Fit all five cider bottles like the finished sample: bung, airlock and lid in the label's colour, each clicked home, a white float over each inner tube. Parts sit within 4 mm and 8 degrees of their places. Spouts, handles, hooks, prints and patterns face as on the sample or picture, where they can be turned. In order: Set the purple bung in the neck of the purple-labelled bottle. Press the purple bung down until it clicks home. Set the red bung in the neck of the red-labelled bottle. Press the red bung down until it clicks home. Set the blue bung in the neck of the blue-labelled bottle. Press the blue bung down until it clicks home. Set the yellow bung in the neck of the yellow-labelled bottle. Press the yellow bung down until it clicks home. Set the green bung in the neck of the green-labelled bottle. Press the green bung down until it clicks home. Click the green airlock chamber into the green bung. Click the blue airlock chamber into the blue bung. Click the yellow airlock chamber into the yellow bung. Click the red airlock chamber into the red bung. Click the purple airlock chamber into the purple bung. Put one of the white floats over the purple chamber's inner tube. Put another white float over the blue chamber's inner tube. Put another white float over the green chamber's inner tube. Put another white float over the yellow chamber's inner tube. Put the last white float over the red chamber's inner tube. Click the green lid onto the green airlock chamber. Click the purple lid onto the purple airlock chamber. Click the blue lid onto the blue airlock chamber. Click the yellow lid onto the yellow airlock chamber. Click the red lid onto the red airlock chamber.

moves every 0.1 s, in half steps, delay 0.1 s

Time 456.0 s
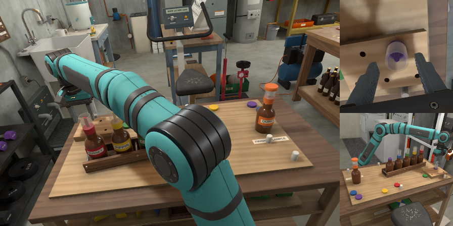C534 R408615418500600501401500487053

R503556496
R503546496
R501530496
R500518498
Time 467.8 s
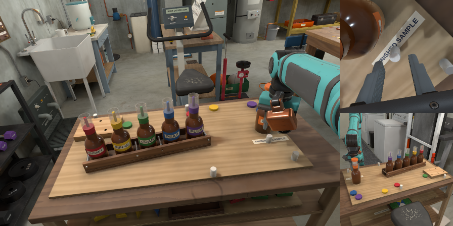C534 R579621392500600500584500445036

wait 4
R498500500
hold
hold
R496508497
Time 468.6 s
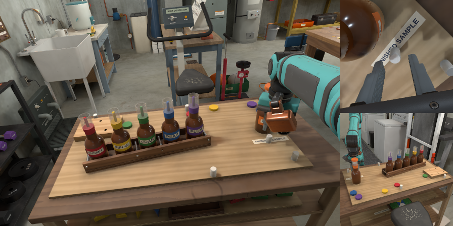C534 R579622392500600500583500445036

R494518497
R494528497
R496532497
R498526498
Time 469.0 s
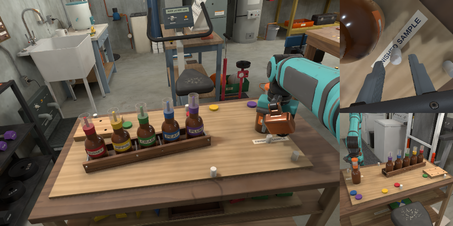C534 R579624392500600500584500445036

R498516498500500500479
R498508498
hold
hold
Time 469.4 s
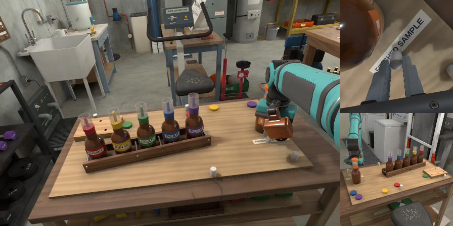C534 R579628392500600500584500445018

R500500498
R500490498
R500476498500502502500
R496456499500508500500
R490438500500516500500
R473418502500528500500
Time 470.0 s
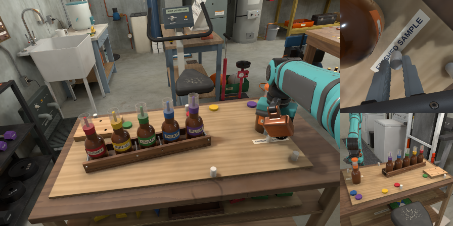C534 R579625392500600499583500444018

R457402503500540500500
R436392506502554500500
R419392509502562500500
R407398509500570500500
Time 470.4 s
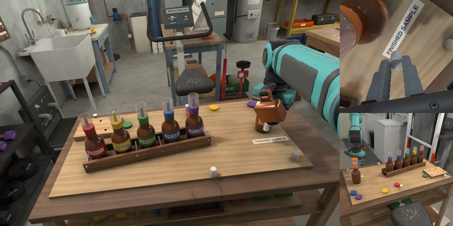C534 R573611393500600500571499429018

R399404510500572502500
R395410511500576502500
R391414513502578502500
R387416512500578502500
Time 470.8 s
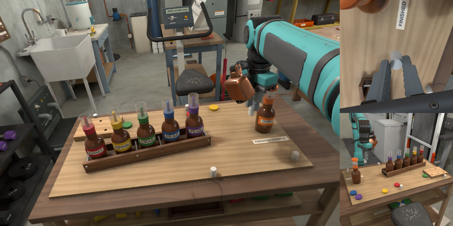C534 R556594395500600500533500406018

R385420512500578502500
R382424513500576500500
R380428513500574500500
R380434513502570500500
